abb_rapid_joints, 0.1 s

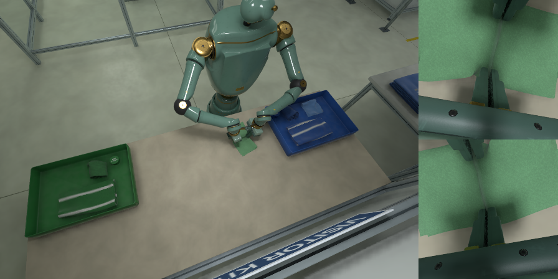R joints 66 40 -87 100 93 -78 -7, 436 -135 16, 0 23 -97, 100 0 0, 2. L joints 67 10 -89 83 90 -83 7, 435 -44 16, -1 -23 -97, -100 0 0, 4. Torso joints 342. Base. Camera 888 -524 1094, -42 19 -89, 34 94 4
T_ROB_R: MoveAbsJ [65.8,39.8,-86.8,100.2,92.6,-78.4,-7.5], vmax, fine, tool0;
T_ROB_R: g_MoveTo 2.0;
T_ROB_L: MoveAbsJ [67.2,10.5,-88.6,83.1,89.6,-83.2,6.9], vmax, fine, tool0;
T_ROB_L: g_MoveTo 3.6;
Set_torso [342.0];
Set_base [0.0,0.0,0.0];

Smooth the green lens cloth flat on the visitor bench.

T_ROB_R: MoveAbsJ [66.5,40.0,-86.8,100.8,93.3,-79.3,-6.7], vmax, fine, tool0;
T_ROB_R: g_MoveTo 2.9;
T_ROB_L: MoveAbsJ [67.8,10.6,-88.6,83.7,90.3,-84.0,7.6], vmax, fine, tool0;
T_ROB_L: g_MoveTo 0.0;
Set_base [0.0,-0.1,0.0];
